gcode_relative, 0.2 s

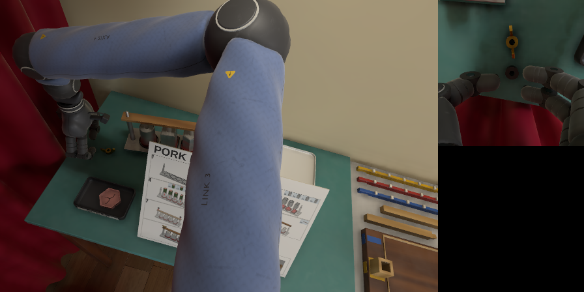R 695 184 857, 0 0 -100, -100 -7 0, 29, tips 0 -26 158, 15 25 160, -15 25 160. Base. Camera 284 -190 1608, 56 -2 -83, 16 -98 13

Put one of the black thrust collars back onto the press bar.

G91 G1 X0.2 Y0.4 Z-3.9 A0.0 B0.0 C-0.3 S28.5
